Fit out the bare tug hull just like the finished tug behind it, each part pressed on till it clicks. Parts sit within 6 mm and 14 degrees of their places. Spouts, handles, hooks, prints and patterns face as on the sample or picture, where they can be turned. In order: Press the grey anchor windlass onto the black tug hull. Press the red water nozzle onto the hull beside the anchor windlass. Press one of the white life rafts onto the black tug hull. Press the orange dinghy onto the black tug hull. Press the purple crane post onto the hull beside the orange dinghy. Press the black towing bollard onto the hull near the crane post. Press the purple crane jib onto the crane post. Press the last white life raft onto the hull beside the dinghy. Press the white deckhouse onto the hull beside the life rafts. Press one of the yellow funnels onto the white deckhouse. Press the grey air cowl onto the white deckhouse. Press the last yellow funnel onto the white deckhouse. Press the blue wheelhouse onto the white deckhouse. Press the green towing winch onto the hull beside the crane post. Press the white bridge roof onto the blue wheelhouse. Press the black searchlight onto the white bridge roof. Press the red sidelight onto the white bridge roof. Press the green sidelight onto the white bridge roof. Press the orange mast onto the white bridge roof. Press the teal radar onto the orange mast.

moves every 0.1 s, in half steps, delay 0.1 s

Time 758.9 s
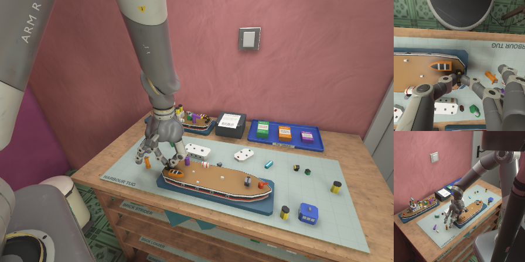C532 R472608373493600503407493535004t500485675i530595676m500512677r470595676e478466305

Rt500492500i500517491m500508500r500516492
Rt500495501i500517490m500506501r500517491
R500496502t500494501i500515490m500506501r500516489
R500484502t500493501i500513490m500507501r500514489
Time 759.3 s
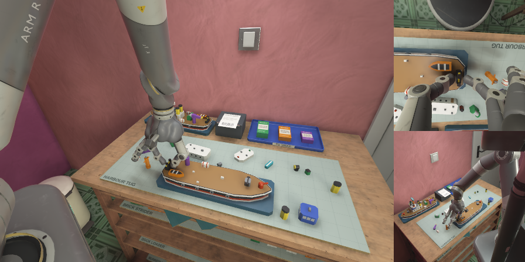C532 R472608374493600503407493535019t500478675i530613666m500520678r470613666e478466305

R495470507500504500500i500510491m500506500r500511492
R474462525500516498500i500507494m500504500
R454466546498528498500r500503498
R442478560498534498500r500501499
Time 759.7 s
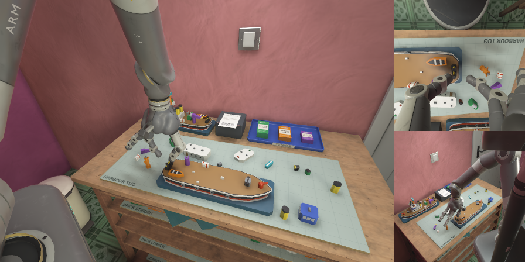C532 R467600379495600503411494546031t500472676i530624657m500526678r470624657e473463306

R441492562497536496500e475510550
R439500563497536496500e477516558
R439506565500536498500r500504497
R439514563500536498500
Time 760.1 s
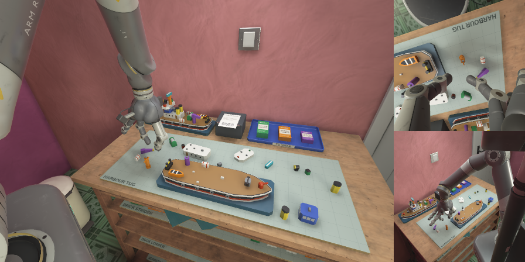C532 R454600394497600502428497569031t500472676i530625657m500526678r470622659e467466318

R440520561498536498500r500503497
R442530558498538498500
R453540550500534498500
R471550530500526498500
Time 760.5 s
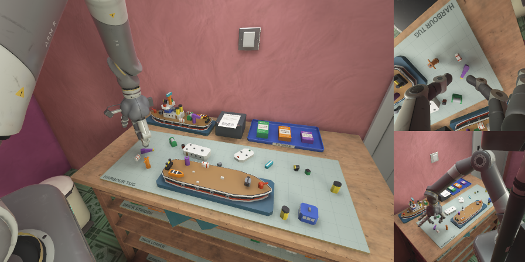C532 R441607406499600500450500586031t500472676i530625657m500526678r470625656e461474333

R488548512500516498500
R496532503
R500516500
hold
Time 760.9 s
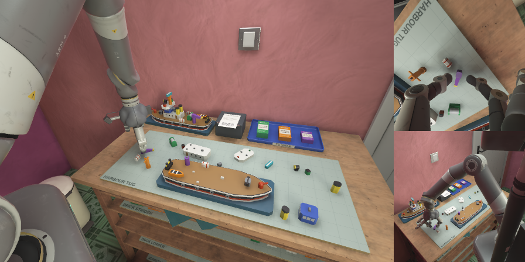C532 R440614408500600500456501590031t500472676i530625657m500526678r470625656e459478339

R502502500
hold
hold
R500510500t500502500m500498500
R502520498t500506500m500495500
